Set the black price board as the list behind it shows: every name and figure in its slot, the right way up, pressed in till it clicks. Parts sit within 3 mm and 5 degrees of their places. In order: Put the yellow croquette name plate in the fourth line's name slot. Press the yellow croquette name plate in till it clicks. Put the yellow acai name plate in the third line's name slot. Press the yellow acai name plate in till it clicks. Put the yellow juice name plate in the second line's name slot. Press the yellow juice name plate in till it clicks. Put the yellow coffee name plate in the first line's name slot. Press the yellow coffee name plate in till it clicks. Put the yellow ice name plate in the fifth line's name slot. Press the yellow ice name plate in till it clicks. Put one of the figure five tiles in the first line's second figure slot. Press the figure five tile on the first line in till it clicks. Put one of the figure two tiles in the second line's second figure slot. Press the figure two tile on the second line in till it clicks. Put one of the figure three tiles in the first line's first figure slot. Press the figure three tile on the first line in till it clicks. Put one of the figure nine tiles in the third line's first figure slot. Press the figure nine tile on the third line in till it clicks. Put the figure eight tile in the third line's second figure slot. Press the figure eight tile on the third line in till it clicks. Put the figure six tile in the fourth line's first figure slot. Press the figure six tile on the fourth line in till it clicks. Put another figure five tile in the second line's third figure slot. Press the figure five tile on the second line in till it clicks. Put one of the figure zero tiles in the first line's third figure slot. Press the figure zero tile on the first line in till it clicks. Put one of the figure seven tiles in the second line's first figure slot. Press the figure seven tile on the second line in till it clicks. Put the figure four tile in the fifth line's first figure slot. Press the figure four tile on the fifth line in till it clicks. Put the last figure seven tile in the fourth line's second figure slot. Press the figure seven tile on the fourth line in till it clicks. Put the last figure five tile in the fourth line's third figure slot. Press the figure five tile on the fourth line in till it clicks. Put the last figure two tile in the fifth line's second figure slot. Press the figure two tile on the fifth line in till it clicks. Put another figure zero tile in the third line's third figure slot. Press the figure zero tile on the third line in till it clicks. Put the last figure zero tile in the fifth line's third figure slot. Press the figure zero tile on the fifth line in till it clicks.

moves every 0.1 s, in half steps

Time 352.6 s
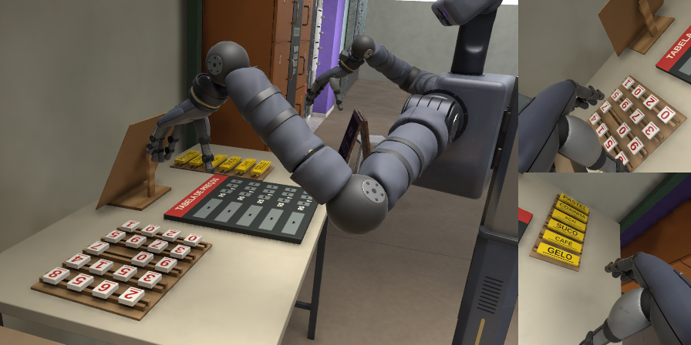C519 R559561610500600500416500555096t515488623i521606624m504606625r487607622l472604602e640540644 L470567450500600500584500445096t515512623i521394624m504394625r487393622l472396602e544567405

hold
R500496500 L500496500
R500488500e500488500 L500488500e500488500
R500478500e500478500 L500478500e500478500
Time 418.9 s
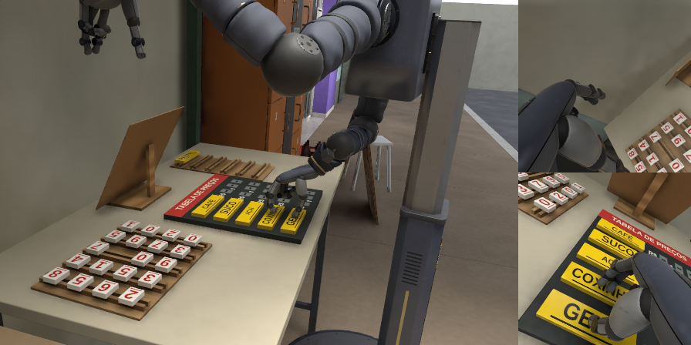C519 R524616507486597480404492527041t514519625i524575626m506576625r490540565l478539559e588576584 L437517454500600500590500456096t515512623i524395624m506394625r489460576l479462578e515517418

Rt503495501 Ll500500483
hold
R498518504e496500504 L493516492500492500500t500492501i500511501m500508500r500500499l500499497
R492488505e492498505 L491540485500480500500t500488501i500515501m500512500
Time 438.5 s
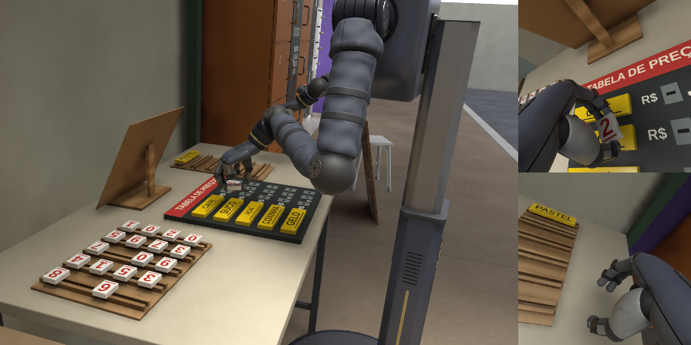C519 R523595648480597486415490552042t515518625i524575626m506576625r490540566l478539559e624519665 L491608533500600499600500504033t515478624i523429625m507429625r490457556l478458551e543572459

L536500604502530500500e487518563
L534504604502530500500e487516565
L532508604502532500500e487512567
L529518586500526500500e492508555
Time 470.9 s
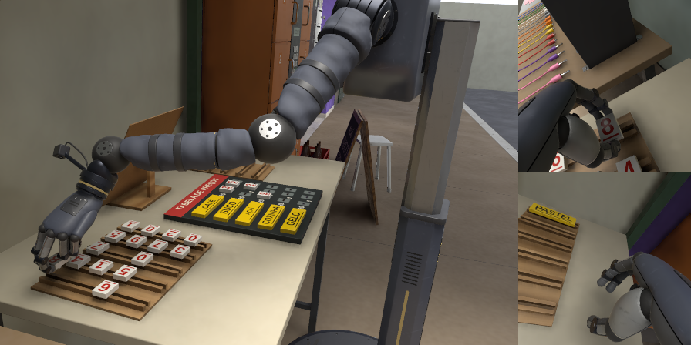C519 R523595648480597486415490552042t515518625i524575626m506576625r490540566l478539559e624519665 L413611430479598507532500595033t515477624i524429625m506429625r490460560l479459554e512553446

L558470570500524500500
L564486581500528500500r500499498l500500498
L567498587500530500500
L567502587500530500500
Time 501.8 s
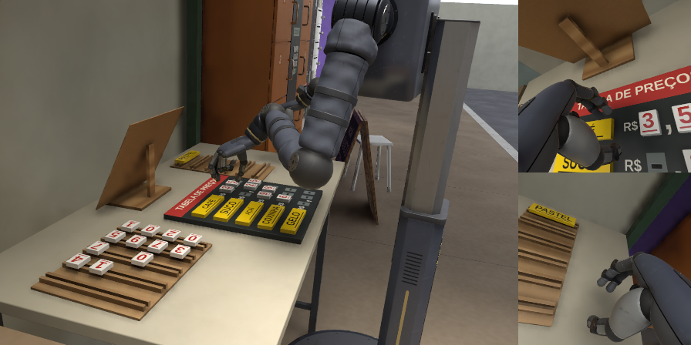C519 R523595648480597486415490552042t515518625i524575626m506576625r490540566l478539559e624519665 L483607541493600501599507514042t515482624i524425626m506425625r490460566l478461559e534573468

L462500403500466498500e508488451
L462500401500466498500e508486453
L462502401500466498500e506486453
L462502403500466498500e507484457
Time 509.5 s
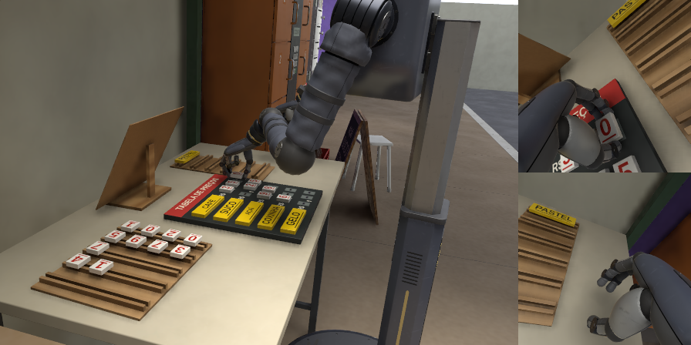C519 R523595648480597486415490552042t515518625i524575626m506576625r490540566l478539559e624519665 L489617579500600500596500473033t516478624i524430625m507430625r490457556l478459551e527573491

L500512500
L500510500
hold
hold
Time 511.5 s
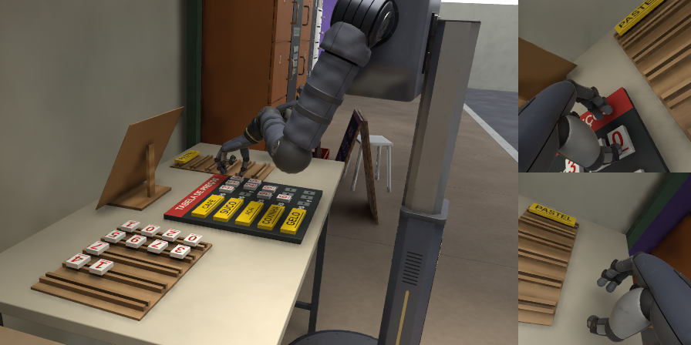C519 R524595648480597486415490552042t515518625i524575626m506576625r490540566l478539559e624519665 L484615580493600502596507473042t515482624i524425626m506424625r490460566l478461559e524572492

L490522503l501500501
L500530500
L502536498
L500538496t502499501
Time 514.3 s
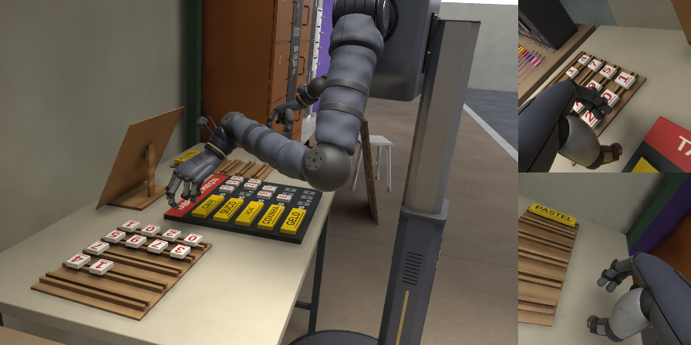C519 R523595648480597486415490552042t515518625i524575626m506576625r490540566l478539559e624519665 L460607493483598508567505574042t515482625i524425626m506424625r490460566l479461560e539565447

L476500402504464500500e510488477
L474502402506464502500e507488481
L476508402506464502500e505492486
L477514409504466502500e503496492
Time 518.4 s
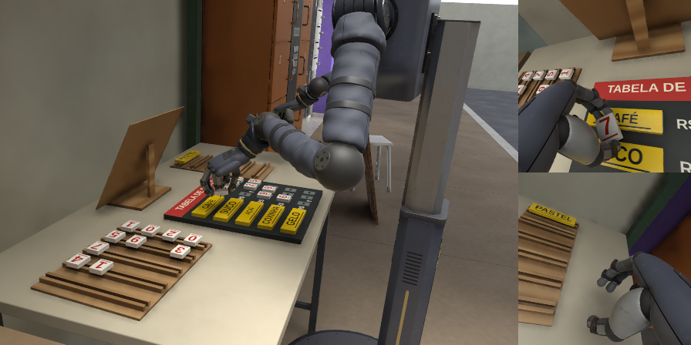C519 R523595648480597486415490552042t515518625i524575626m506576625r490540566l478539559e624519665 L482608522495598521598500522033t515477624i523429626m507429625r490457556l478459551e543564443

L545502591500546500500
L543502591502546498500
L543506591502544498500e473512534
L541514585500542500500e473512536
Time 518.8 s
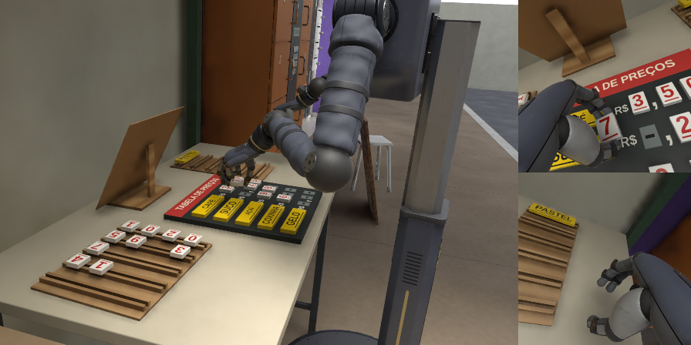C519 R523595648480597486415490552042t515518625i524575626m506576625r490540566l478539559e624519665 L493609542503598521599500488033t515477624i523429626m507429625r490457556l478459551e538567450

L529526560500530500500
L517534533502516500500
L507524512502506500500
hold
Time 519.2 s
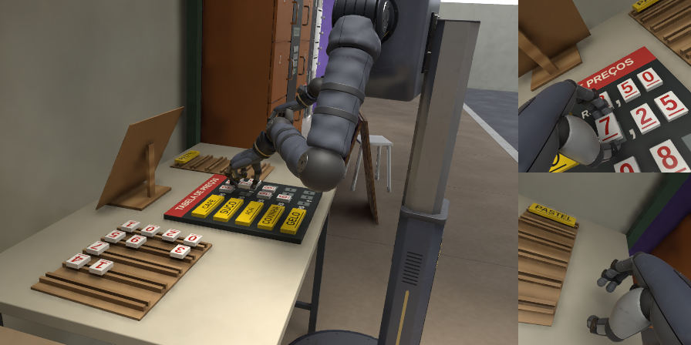C519 R523595648480597486415490552042t515518625i524575626m506576625r490540566l478539559e624519665 L497615551506598521596500473033t515477624i523429626m507429625r490457556l478459551e537569455

hold
hold
L498506500
L498510502500498500500
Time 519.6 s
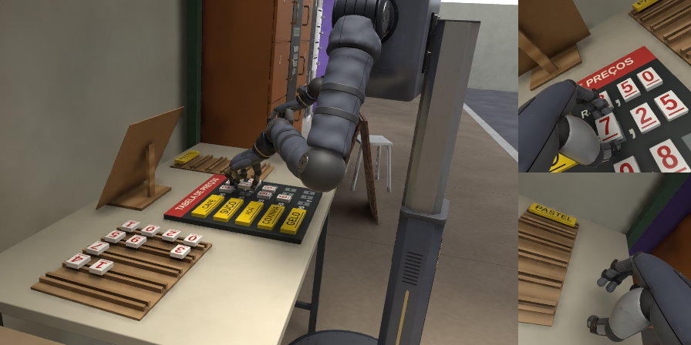C519 R523595648480597486415490552042t515518625i524575626m506576625r490540566l478539559e624519665 L497615551506598521596500473033t515477624i523429626m507429625r490457556l478459551e537569455

L500512500
L500514500
L500512500
L500510500
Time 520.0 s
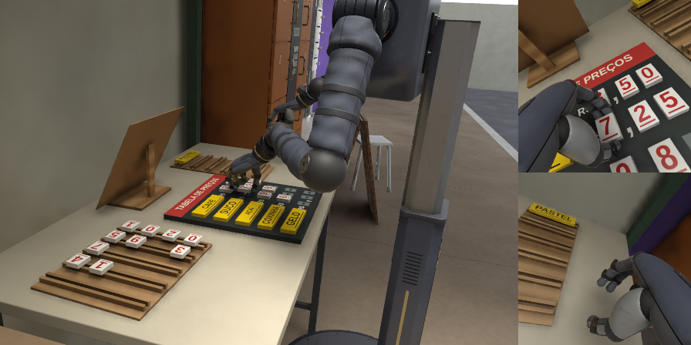C519 R523595648480597486415490552042t515518625i524575626m506576625r490540566l478539559e624519665 L497618551506598521596500474033t515477624i523429626m507429625r490457556l478459551e538570455

hold
hold
hold
Lt501494499i500503499m500503499
Lt500501500i500501500m500501500
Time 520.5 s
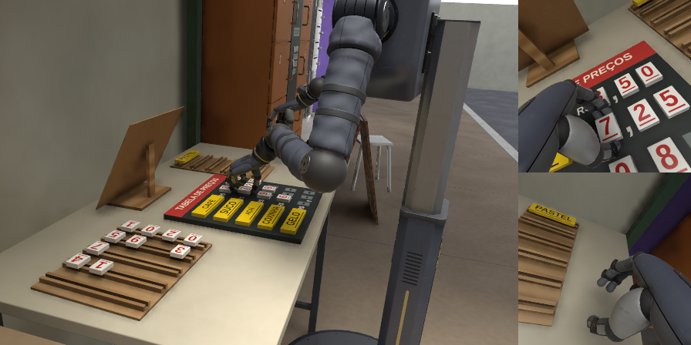C519 R523595648480597486415490552042t515518625i524575626m506576625r490540566l478539559e624519665 L497619551506598521596500474034t515478624i524429626m507429625r490457556l478459551e538570455

Lt500501500i500498500m500498500
Lt500502500i500497500m500497500
Lt500503500i500496500m500496500
hold
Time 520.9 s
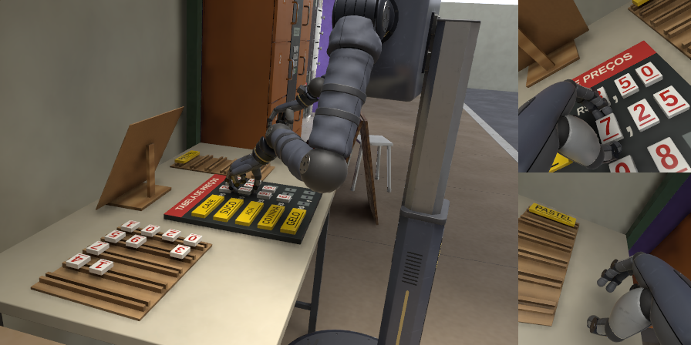C519 R523595648480597486415490552042t515518625i524575626m506576625r490540566l478539559e624519665 L497619551506598521596500474039t515480625i524426626m507427625r490457556l478459551e538570455

Lm500497500
hold
Lm500497500
hold
L500492500m500497501
L500474500m500497501
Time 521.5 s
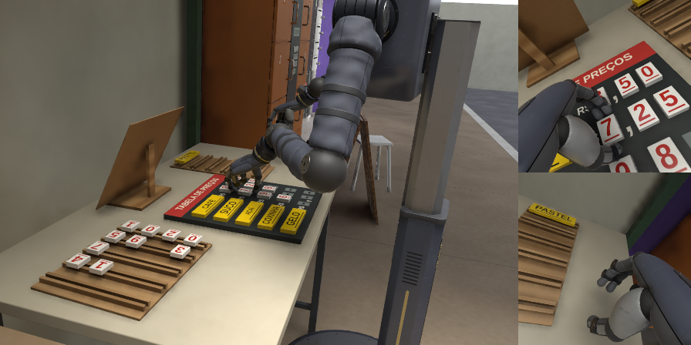C519 R523595648480597486415490552042t515518625i524575626m506576625r490540566l478539559e624519665 L497618551506598521596500474043t515482625i524425626m507424625r490457556l478459551e538570455

L486472503502500506500m500500501r500502502l500501502
L463484509505502516500m500502500r500501504l500501503
L461502509503502516500r500503505l501502506
L478518504503502510500t500499500r500501506l500500504e492500503
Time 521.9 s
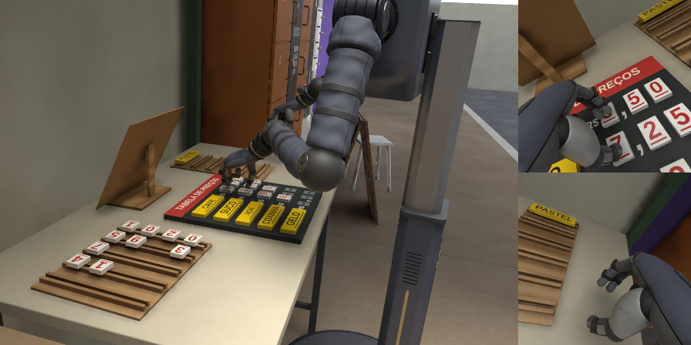C519 R523595648480597486415490552042t515518625i524575626m506576625r490540566l478539559e624519665 L491615553498597523596509473043t515482625i524425626m507424626r490459560l478460554e537570456

L496528500r500500504l500500502
L502534498500500500500r500499503l500500502
L502538498r500500502
hold
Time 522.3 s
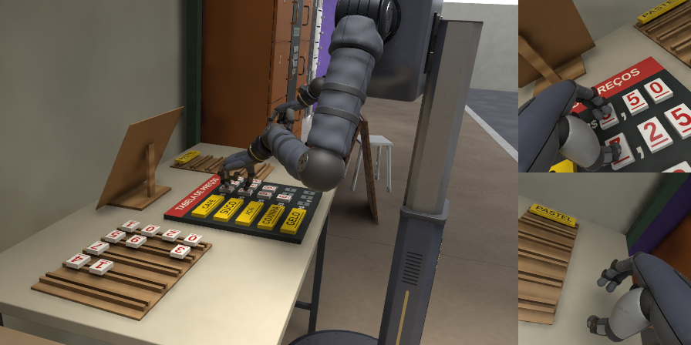C519 R524595647480597486415490552042t515518625i524575626m506576625r490540566l478539559e624519665 L491616553497597525596510472041t515480624i524425626m507425625r490459564l478460557e536569456

Lr500501501l500500501
hold
Lt500501502r500500501l501500501
L498520498t500501502
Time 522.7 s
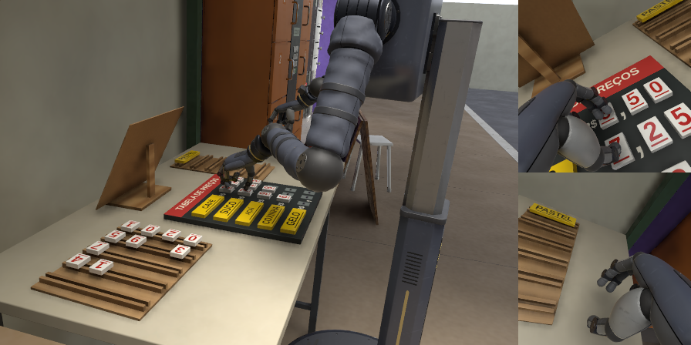C519 R524595647480597486415490552042t515518625i524575626m506576625r490540566l478539559e624519665 L491616553498597524596509472041t515481623i524425626m507425625r490460565l478460558e535569456

L496494498
L485468485500492504500t499503501
L471450460502482502500e496486474
L461456433502474500500t500500499e495478462
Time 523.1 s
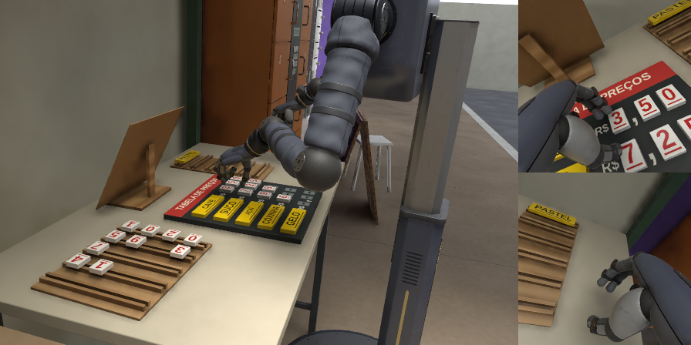C519 R523595648480597486415490552042t515518625i524575626m506576625r490540566l478539559e625519665 L487610549496597524597509478043t515482625i524425626m507425625r490460566l479460559e535568453

L449476416500468500500l500501501e503478460
L443492408500464498500e505478460
L439498408502464498500
L437500409502464498500
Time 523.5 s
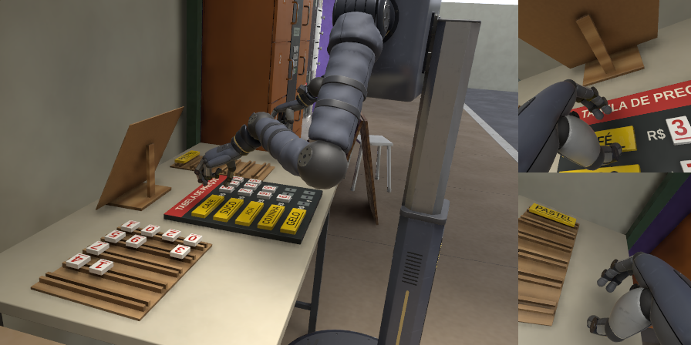C519 R523595648480597486415490552042t515518625i524575626m506576625r490540566l478539559e625519665 L475607529491597523600508504042t515482624i524425626m507425625r490460566l479461560e536563444

L439502408500464498500
L441502408500464498500e498484476
L441500410500462498500e494484480
L439500408500462498500e493486485
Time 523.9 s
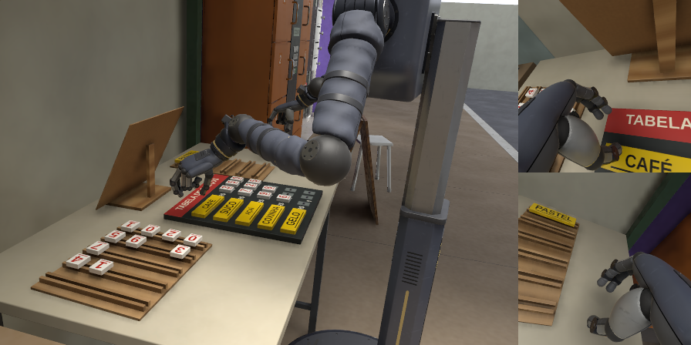C519 R524595648480597486415490552042t515518625i524575626m506576625r490540566l478539559e624519665 L461607509487597521595506531042t515482624i524425626m507425625r490460566l479461560e536559439

L439502408500464498500e493488487
L441502408500464498500e491490491
L441500410500464498500e488494497
L439500410500464498500e484496501
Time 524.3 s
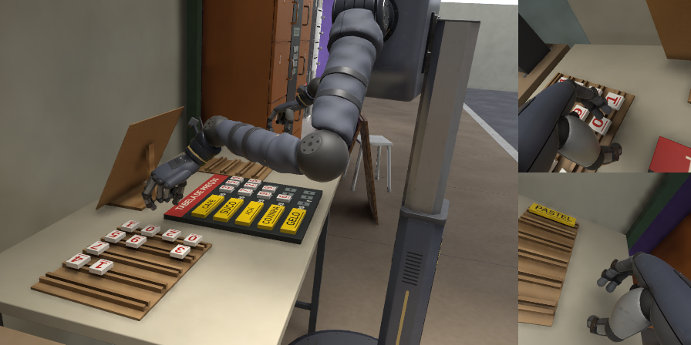C519 R523595648480597486415490552042t515518625i524575626m506576625r490540566l478539559e624519665 L448607489484597517583504556042t515482624i524425626m507425625r490460566l479461560e534557437

L439500408500464498500e480496504
L439500408502464498500e474496506
L439500410500464498500e471496510
L439500410500464498500e465496515
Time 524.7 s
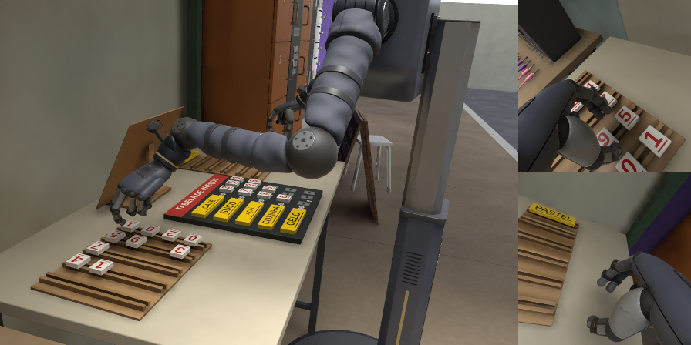C519 R523595648480597486415490552042t515518625i524575626m506576625r490540566l478539559e624519665 L434607469481597513564502576042t515482624i524425626m507425625r490460566l479461560e528556438

L441500410500462498500e461496517
L441504408500464498500e456494521
L439508410500464498500e450492528
L450520428500470500500
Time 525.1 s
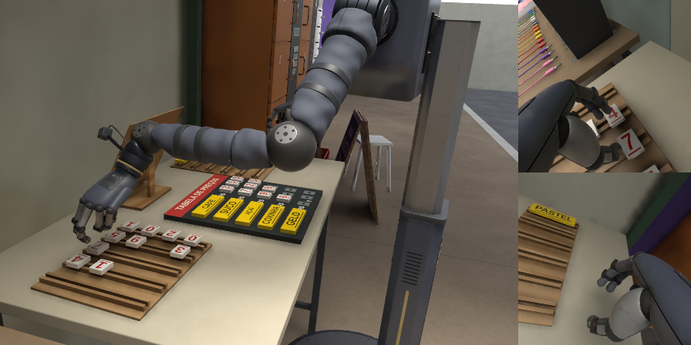C519 R523595648480597486415490552042t515518625i524575626m506576625r490540566l478539559e624519665 L421608449480598509541500591042t515482624i524425626m507425625r490460566l479461560e518555443

L469534456500482500500
L486532479498492500500
L498516494
hold
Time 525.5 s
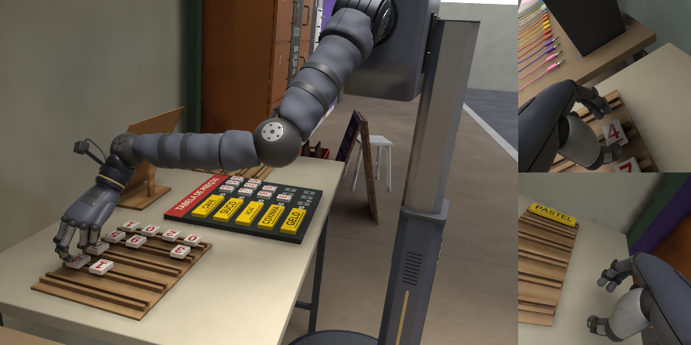C519 R523595648480597486415490552042t515518625i524575626m506576625r490540566l478539559e624519665 L416614442480598507533500595042t515482624i524424626m507425625r490460566l479461560e513555447

L502500500500500500500
L500500500
hold
hold
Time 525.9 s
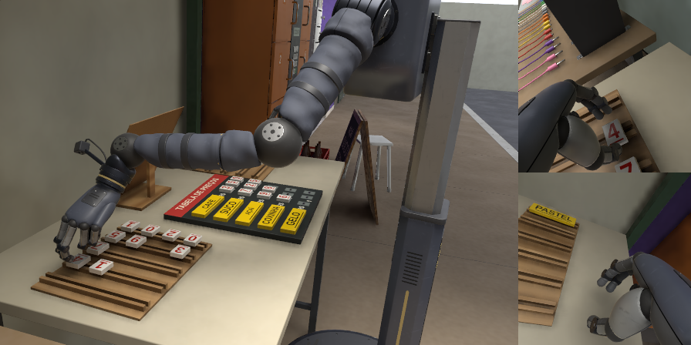C519 R523595648480597486415490552042t515518625i524575626m506576625r490540566l478539559e624519665 L416614442480598507533500595042t515482624i524424626m507425625r490460566l479461560e513555447

L500516498500498500500
L498532496
L498532498500498500500
L500522500
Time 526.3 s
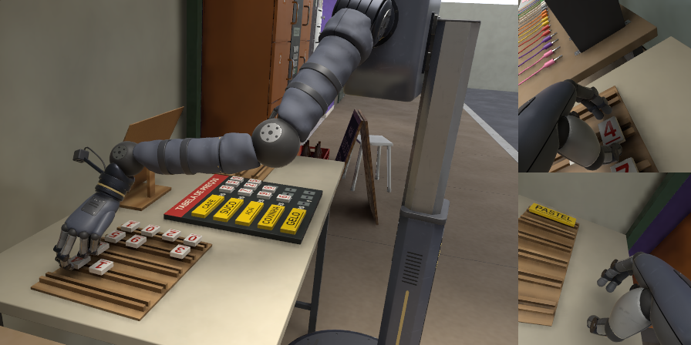C519 R523595648480597486415490552042t515518625i524575626m506576625r490540566l478539559e624519665 L416619442480598507531500595042t515482624i524424626m507425625r490460566l479461560e512556450

hold
hold
hold
L500500500
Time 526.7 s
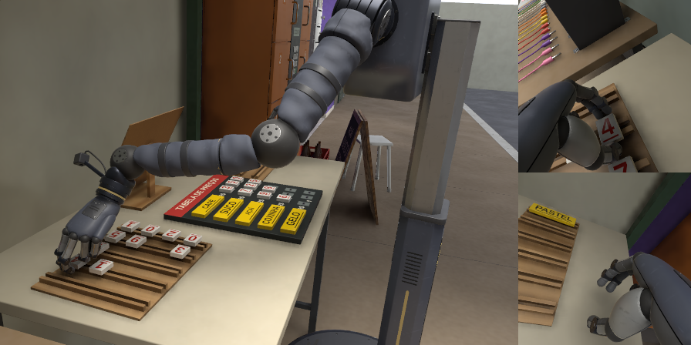C519 R523595648480597486415490552042t515518625i524575626m506576625r490540566l478539559e624519665 L416620442480598507531500595042t515482624i524424626m507425625r490460566l479461560e513556450

Lt500496500i500505500m500505500
Lt500495500i500506500
Li500506500m500505500
Lt500501500i500501500m500501500
